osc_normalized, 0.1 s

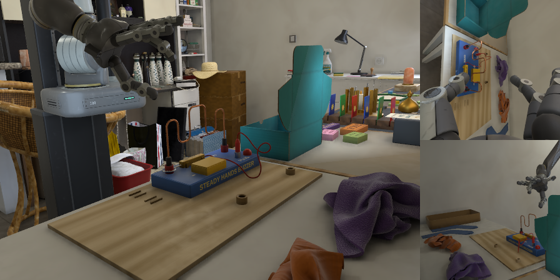R 494 -24 1050, 64 55 -55, 64 1 76, 90, tips 0 -58 176, 30 125 157, 0 56 178, -30 125 157. Base. Camera 1173 -512 1098, -70 67 -25, 69 72 -3

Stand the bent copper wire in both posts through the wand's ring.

done
